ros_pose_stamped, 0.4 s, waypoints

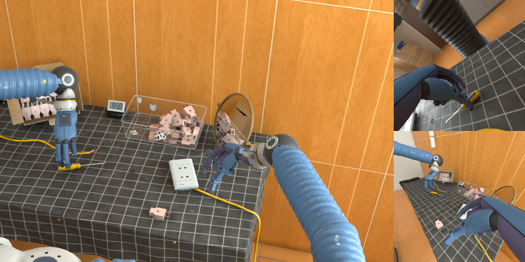R 657 -414 788, -31 56 -77, 88 47 -1, 37, tips 15 4 143, 15 78 142, 6 35 80, -9 31 70. L 773 47 658, 0 -1 -100, 93 36 0, 36, tips 15 -16 145, 24 -67 142, 6 -67 142, -9 -31 70. Camera -521 -616 1936, 76 15 -64, 22 -97 3
right_pose: {position: {x: 0.6566, y: -0.4138, z: 0.7877}, orientation: {x: -0.483, y: -0.806, z: -0.173, w: 0.295}}
right_gripper: {position: 0.0371}
right_thumb: {thumb_x: 0.0153, thumb_y: 0.0041, thumb_z: 0.1434}
right_index: {index_x: 0.0153, index_y: 0.0776, index_z: 0.1425}
right_middle: {middle_x: 0.0064, middle_y: 0.0350, middle_z: 0.0798}
right_ring: {ring_x: -0.0089, ring_y: 0.0313, ring_z: 0.0702}
left_pose: {position: {x: 0.7731, y: 0.0474, z: 0.6584}, orientation: {x: 0.568, y: 0.823, z: -0.003, w: 0.004}}
left_gripper: {position: 0.0357}
left_thumb: {thumb_x: 0.0150, thumb_y: -0.0160, thumb_z: 0.1445}
left_index: {index_x: 0.0239, index_y: -0.0667, index_z: 0.1422}
left_middle: {middle_x: 0.0060, middle_y: -0.0667, middle_z: 0.1419}
left_ring: {ring_x: -0.0088, ring_y: -0.0311, ring_z: 0.0701}

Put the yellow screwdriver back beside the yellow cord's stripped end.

right_pose: {position: {x: 0.6563, y: -0.4139, z: 0.7873}, orientation: {x: -0.483, y: -0.806, z: -0.173, w: 0.296}}
right_gripper: {position: 0.0361}
right_thumb: {thumb_x: 0.0148, thumb_y: 0.0052, thumb_z: 0.1434}
right_index: {index_x: 0.0154, index_y: 0.0776, index_z: 0.1425}
right_middle: {middle_x: 0.0065, middle_y: 0.0345, middle_z: 0.0804}
right_ring: {ring_x: -0.0089, ring_y: 0.0314, ring_z: 0.0699}
left_pose: {position: {x: 0.7479, y: 0.1016, z: 0.7519}, orientation: {x: 0.568, y: 0.823, z: -0.004, w: 0.003}}
left_gripper: {position: 0.0356}
left_thumb: {thumb_x: 0.0152, thumb_y: -0.0156, thumb_z: 0.1447}
left_index: {index_x: 0.0239, index_y: -0.0661, index_z: 0.1415}
left_middle: {middle_x: 0.0060, middle_y: -0.0666, middle_z: 0.1419}
left_ring: {ring_x: -0.0088, ring_y: -0.0312, ring_z: 0.0701}
